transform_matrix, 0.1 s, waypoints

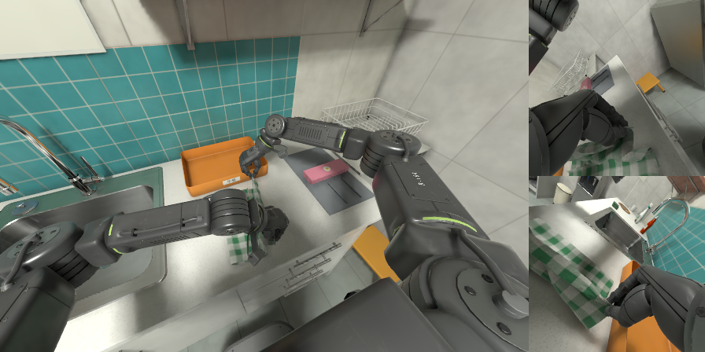R 565 -164 92, 1 4 -100, 15 99 4, 0, tips 13 25 104, 19 36 103, 5 35 104, -9 36 47, -18 35 43. L 320 -147 94, 0 -1 -100, -16 99 -1, 0, tips 12 -30 104, 20 -38 104, 5 -38 105, -8 -36 47, -18 -35 43. Base. Camera 129 -34 538, 65 -28 -70, -39 -92 0
right matrix: -0.988 0.155 0.005 0.565 0.155 0.987 0.036 -0.164 0.001 0.036 -0.999 0.092; gripper: 0.000; thumb: 0.013 0.025 0.104; index: 0.019 0.036 0.103; middle: 0.005 0.035 0.104; ring: -0.009 0.036 0.047; little: -0.018 0.035 0.043
left matrix: -0.987 -0.159 0.000 0.320 -0.159 0.987 -0.012 -0.147 0.002 -0.012 -1.000 0.094; gripper: 0.000; thumb: 0.012 -0.030 0.104; index: 0.020 -0.038 0.104; middle: 0.005 -0.038 0.105; ring: -0.008 -0.036 0.047; little: -0.018 -0.035 0.043
base: 0.000 0.000 0.000

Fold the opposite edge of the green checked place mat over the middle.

right matrix: -0.988 0.156 0.004 0.572 0.156 0.987 0.036 -0.119 0.001 0.036 -0.999 0.064; thumb: 0.018 0.061 0.084; index: 0.012 0.020 0.094; middle: 0.002 0.021 0.093; ring: -0.008 0.035 0.048; little: -0.018 0.034 0.043
left matrix: -0.988 -0.156 0.003 0.325 -0.156 0.988 -0.009 -0.097 -0.001 -0.009 -1.000 0.065; thumb: 0.018 -0.068 0.082; index: 0.013 -0.021 0.094; middle: 0.002 -0.020 0.092
